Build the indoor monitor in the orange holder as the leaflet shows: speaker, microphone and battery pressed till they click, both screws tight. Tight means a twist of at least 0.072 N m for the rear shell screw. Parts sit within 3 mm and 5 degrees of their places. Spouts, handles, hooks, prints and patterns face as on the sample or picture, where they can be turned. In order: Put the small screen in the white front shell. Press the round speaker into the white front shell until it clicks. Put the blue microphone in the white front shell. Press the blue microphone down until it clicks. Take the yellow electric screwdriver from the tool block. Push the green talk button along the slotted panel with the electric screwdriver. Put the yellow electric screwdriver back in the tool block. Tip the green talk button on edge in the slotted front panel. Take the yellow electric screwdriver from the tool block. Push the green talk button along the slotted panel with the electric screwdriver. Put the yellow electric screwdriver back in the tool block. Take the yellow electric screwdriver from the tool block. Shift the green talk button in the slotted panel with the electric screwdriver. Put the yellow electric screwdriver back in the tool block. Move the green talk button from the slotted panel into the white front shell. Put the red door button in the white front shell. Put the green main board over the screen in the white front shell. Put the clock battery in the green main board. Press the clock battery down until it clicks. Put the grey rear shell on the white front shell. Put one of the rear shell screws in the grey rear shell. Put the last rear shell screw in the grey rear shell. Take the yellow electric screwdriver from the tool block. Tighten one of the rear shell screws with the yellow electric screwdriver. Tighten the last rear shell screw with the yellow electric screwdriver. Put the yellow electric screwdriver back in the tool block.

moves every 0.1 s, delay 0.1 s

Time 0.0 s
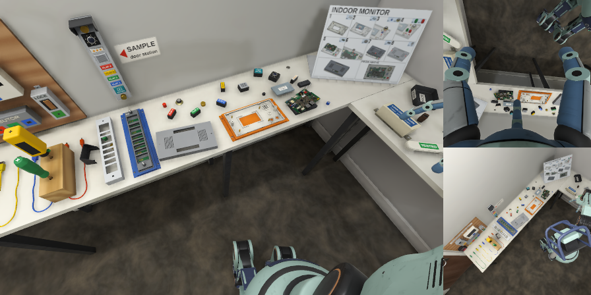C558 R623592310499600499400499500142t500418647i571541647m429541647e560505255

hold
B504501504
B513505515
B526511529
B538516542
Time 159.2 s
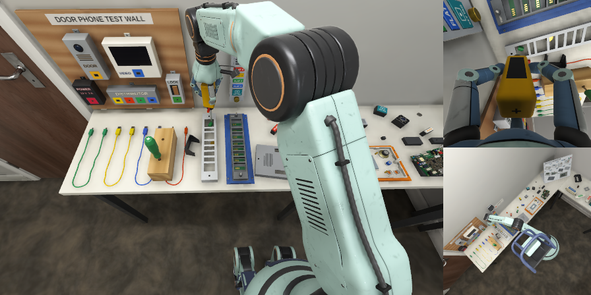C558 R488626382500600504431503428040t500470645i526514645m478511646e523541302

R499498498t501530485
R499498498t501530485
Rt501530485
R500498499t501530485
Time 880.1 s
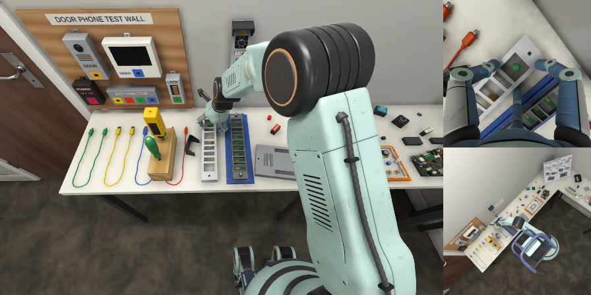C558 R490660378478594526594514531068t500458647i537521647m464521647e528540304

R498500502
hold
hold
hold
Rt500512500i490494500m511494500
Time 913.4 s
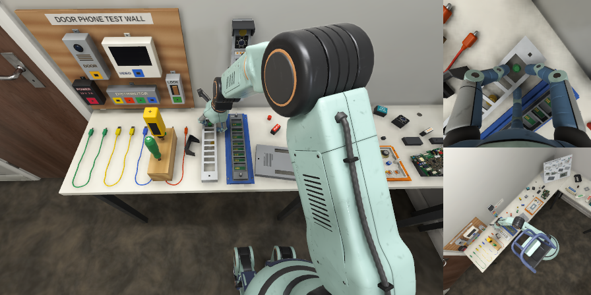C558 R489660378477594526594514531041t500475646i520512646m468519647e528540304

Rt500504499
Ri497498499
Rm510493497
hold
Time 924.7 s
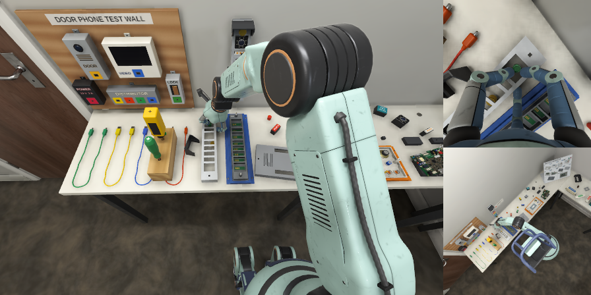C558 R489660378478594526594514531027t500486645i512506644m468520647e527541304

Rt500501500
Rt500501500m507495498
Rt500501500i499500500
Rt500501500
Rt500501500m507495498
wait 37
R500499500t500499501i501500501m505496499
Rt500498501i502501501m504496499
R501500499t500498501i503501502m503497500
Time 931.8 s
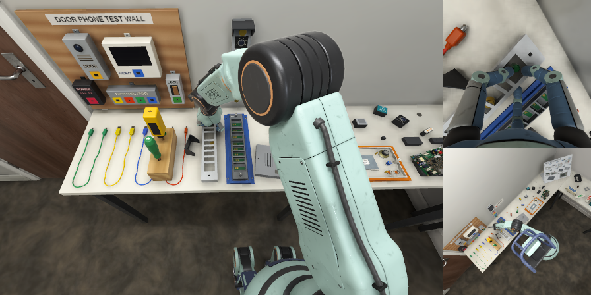C558 R489662378501595531595490530030t500485646i515508646m470520646e520543303

R499503500499500500500
R500502500
hold
hold
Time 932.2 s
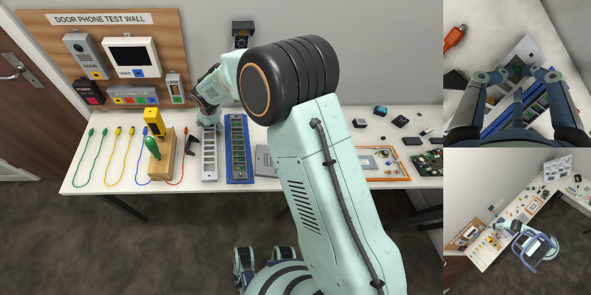C558 R489663378501596529595490530030t500485646i515508646m470520646e520544303

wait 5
R499501500
R499502500
hold
R500502501
R500502501
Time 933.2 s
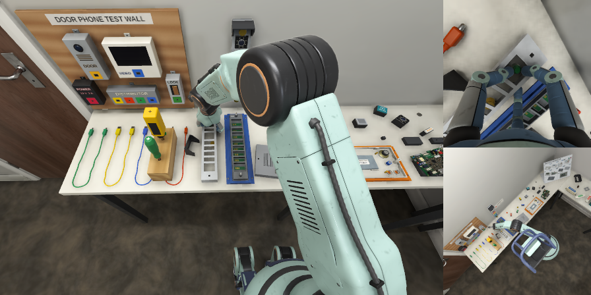C558 R489663378501596529595490530030t500485646i515508646m470520646e519544304

R500502500
R499502500
hold
hold
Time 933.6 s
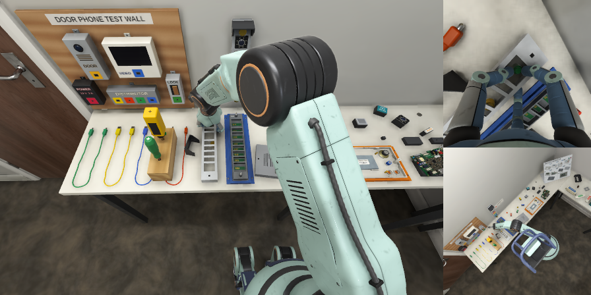C558 R489664378501596529595490530029t500485646i515508646m470520646e519545304

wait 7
R500502501
hold
R499501500
R499501500
hold
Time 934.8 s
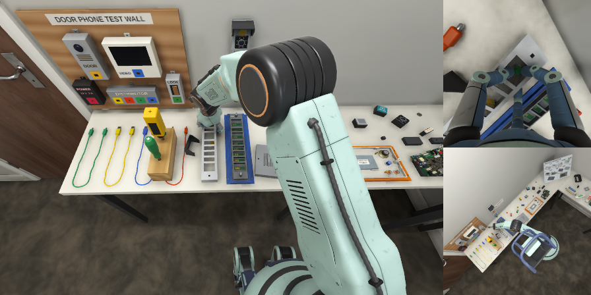C558 R489664378501596529595490530029t500485646i515508646m470520646e519545304

Rt500501499i498499499m502497499
Rt500502499i497499499m503496499
hold
Ri498498499
Rm503496499
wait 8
R499500500
R499499500
hold
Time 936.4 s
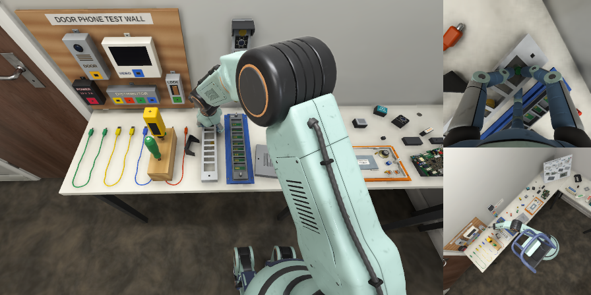C558 R489664378501596529595490530027t500486645i514508646m471520646e519545304

R499498501
R500497500m503495499
R500497500501500501500
R499497500
hold
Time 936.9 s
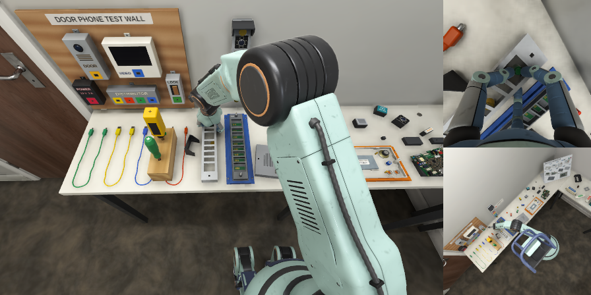C558 R489663378500595530595490530027t500486645i514508646m470519646e520544303

Rm504496499
hold
hold
R500499500
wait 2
R499499500501500501500
R500498500501500503500
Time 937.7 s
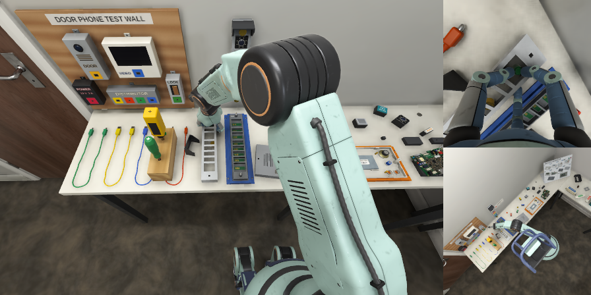C558 R489663378500595531595491530028t500486645i514508646m470519647e520544303

R500497499501499504500i499498499
R500496500501499506500
R500495500501499507500
R501495499502499507500
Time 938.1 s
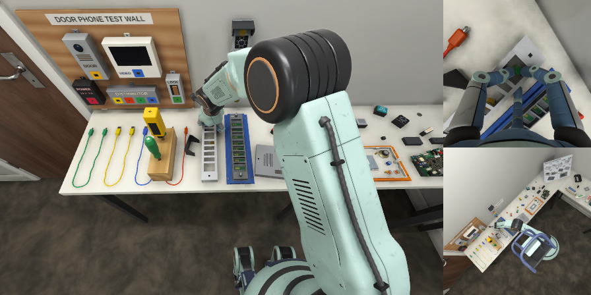C558 R489661378491594532595498531028t500486645i514508645m469520647e523541302

R501496499502498507500
R501495500502499508500
R501495500502499508500
R501496500502499507500
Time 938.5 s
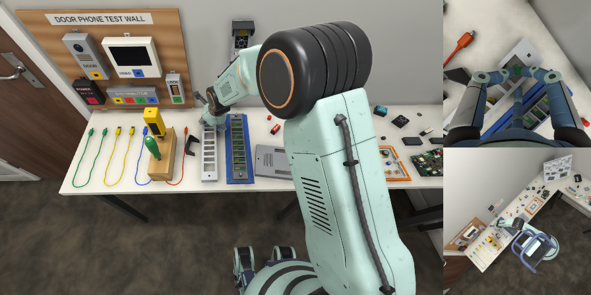C558 R489660378480591535594508533028t500486645i514508645m470520647e526538302

R501496500502499507500m505495498
R501496501502499508500i499499500
R501496501502500507500
R501497502502500506500
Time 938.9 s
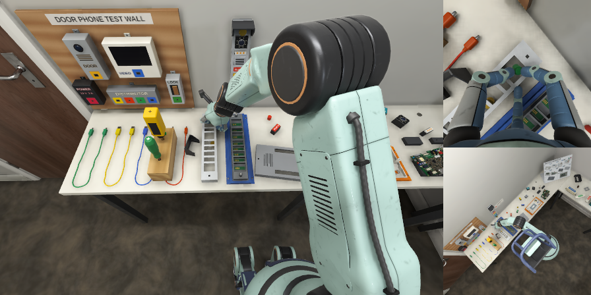C558 R490658378471588538593516534028t500486645i514508646m470520646e529537302

R501498503501500505500i498499499
R500498505501500503500
R499499506i497499499m503496500
R498500507
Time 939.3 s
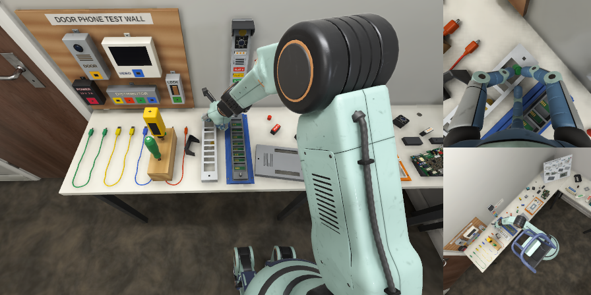C558 R490657380467586540592520534027t500486645i514508646m471519646e531537302

R498500507
R499500507
R498500507
R498501506500500499500
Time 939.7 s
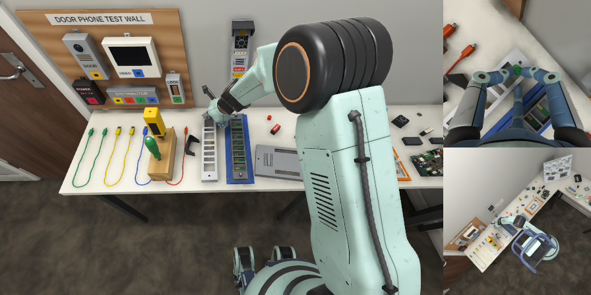C558 R490657383467586539592520534026t500486645i513509646m471519647e531539303

R498501505
R498501505500500499500
R498501503500500499500
R498501502500500498500
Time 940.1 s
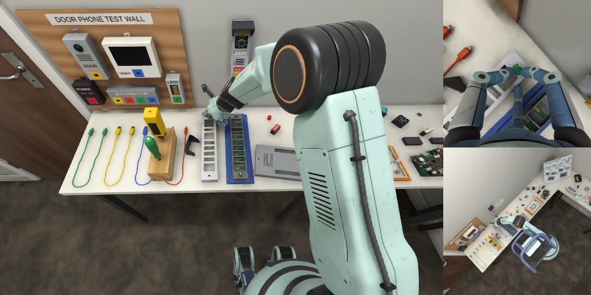C558 R490657385468586539592518535026t500486645i513509646m471519647e530540304

hold
hold
hold
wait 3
R498501501500500498500
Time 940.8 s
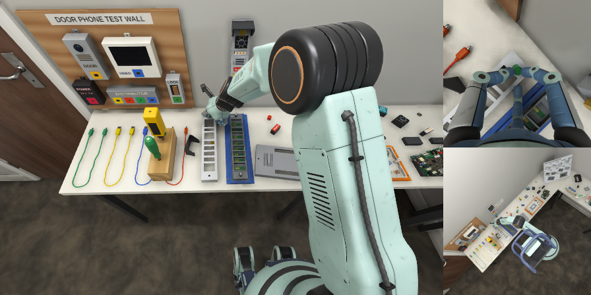C558 R490657385470587539592516535026t500486645i513509646m471519647e530540304

R497501501499500496500
R497501501499501495500
R497501501499501494500
R497500501499501494500
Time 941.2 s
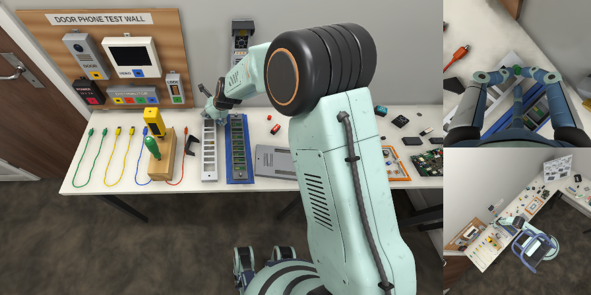C558 R489658385477589538593510534026t500486645i513509646m471519647e528541304

R496500500498501494500
R497500501498501493500
R498500501498502493500
R497500501498502493500
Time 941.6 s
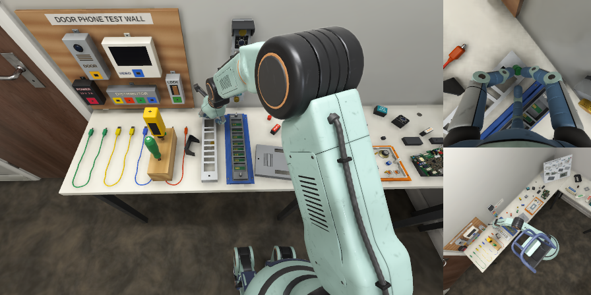C558 R489658386486592536595502532026t500486645i513509646m471519647e525542304

R497500500497502493500
R498499500497502493500
R498499501497501494500
R498500501497501494500t500502500i498498499
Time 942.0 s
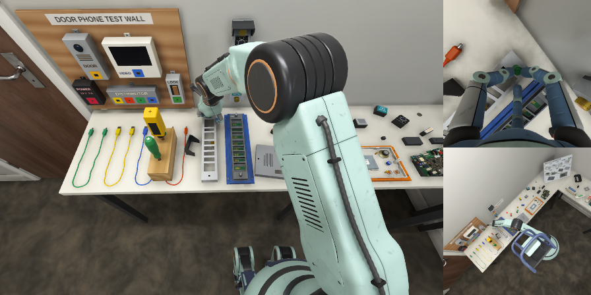C558 R488657386496595532595494531024t500486645i513509646m473516646e522544305

R499501500498501495500
R499500500499501497500t500503500
R500500500499501498500t500503499i497497499m501499499
hold
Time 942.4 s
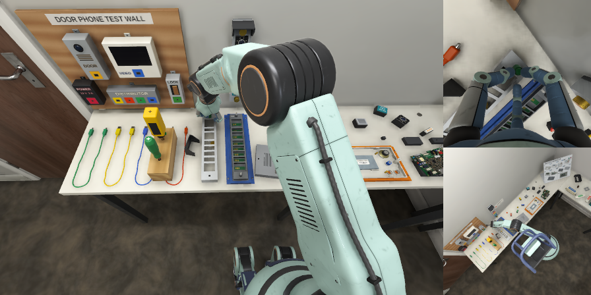C558 R488658386501596530595490529023t500487646i513509646m474515646e520546305

R500500500m501499500
Ri498497499
Ri498498499m499500500
Rt500501500i499498500
Rm498501501
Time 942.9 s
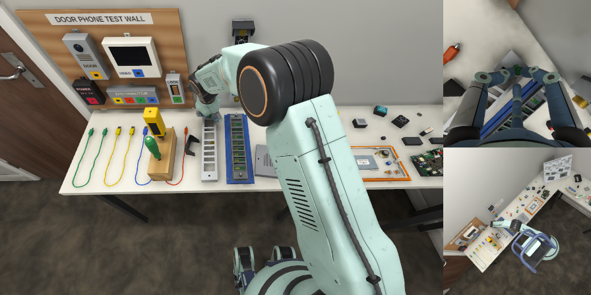C558 R488657386502596529595489529022t500487646i513509646m474514645e520546305

Ri499499500
Rt500501500i499499499
Rm499501500
hold
Ri500499500
hold
Rt500500499
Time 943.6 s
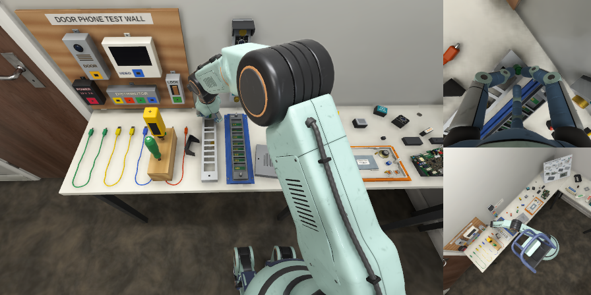C558 R488657386502596529595489529024t500487647i513509647m472516646e520546305

Rt500500499
Rt500500501i500499500
Rt500499501i501501500m499501500
Rt500497500i503502500m497502500
Rt500495500i505503500m495503500
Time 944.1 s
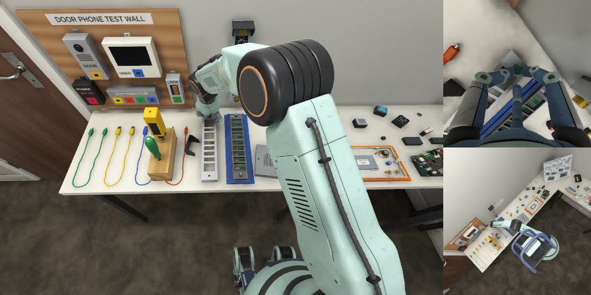C558 R488657386502596529595489529026t500486647i514509647m472516646e520546305

Rt500489500i507504500m498501500
Ri506502500m502499500
Rm505497500
Rm507496500
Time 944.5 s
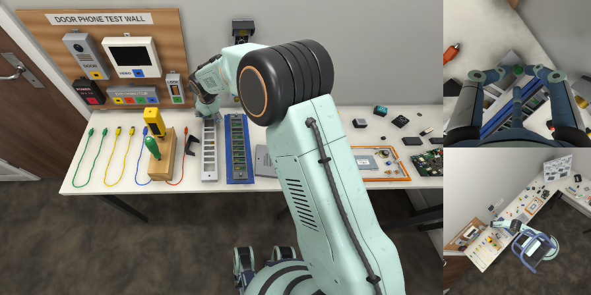C558 R488658386502596529595489529039t500476647i521513647m470517646e520546305

R500497500m508496500
R500494500
R500492500499497500500m503498500
R499492501497494499500
